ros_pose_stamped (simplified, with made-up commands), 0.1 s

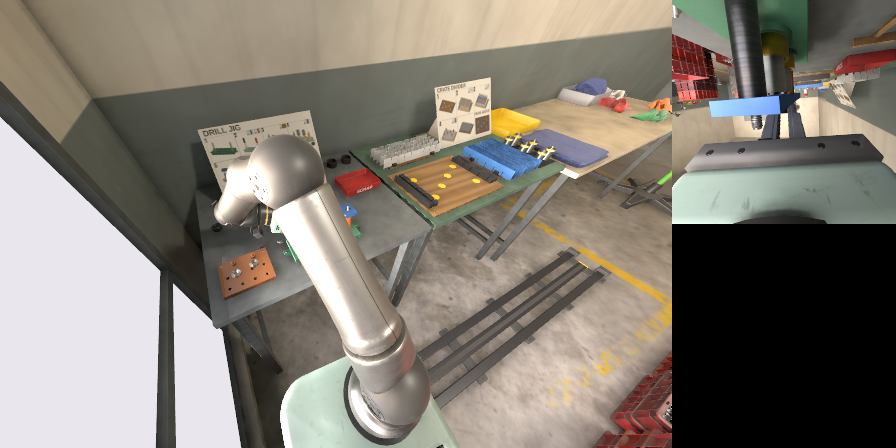R 499 8 119, -7 -94 -34, 100 -7 0, 10. Base. Head -22 46. Camera 7 120 599, 64 -26 -72, -37 -93 0
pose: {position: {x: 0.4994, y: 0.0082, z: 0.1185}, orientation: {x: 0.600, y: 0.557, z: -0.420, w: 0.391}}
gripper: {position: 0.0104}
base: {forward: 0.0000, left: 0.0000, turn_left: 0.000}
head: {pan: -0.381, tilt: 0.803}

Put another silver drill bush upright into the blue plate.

pose: {position: {x: 0.4994, y: 0.0082, z: 0.1186}, orientation: {x: 0.600, y: 0.557, z: -0.420, w: 0.391}}
gripper: {position: 0.0254}
base: {forward: 0.0001, left: -0.0001, turn_left: 0.000}
head: {pan: -0.379, tilt: 0.803}
